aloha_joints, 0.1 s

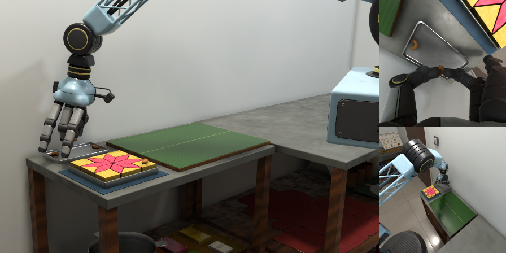R joints 25 61 30 81 -34 39 -89, 880 -66 827, 14 7 -99, -26 97 3, 4, tips 0 -17 158, 30 101 173, 0 10 160, -30 101 173. Torso joints 534. Camera 99 906 1174, 39 -89 -24, -91 -41 2
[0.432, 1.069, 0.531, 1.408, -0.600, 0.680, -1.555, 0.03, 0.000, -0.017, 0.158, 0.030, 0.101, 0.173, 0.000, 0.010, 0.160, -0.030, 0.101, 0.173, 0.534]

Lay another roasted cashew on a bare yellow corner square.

[0.428, 1.006, 0.524, 1.492, -0.592, 0.653, -1.507, 0.00, 0.000, -0.013, 0.156, 0.030, 0.100, 0.174, 0.000, 0.006, 0.157, -0.030, 0.100, 0.174, 0.534]
